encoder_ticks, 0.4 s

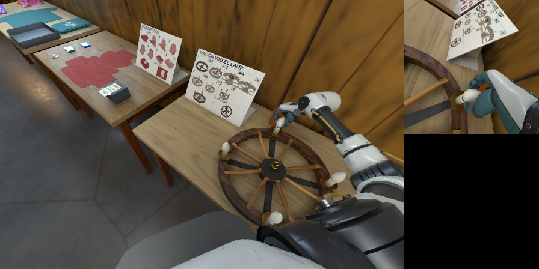R joints 6 60 82 70 -56 -16, 445 -570 917, -2 1 -100, 99 11 -2, 27, tips 14 25 124, 24 66 125, 7 67 125, -10 40 63, -21 39 57. Torso joints 407. Base. Camera 67 -32 1503, 58 -21 -78, -34 -94 0
2111,2733,2978,2840,1410,1861,27,14,25,124,24,66,125,7,67,125,-10,40,63,-21,39,57,407,0,0,2048

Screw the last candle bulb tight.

2066,2663,3080,2435,1356,2450,12,16,38,121,23,58,123,6,61,123,-10,40,59,-20,40,54,407,0,0,2048
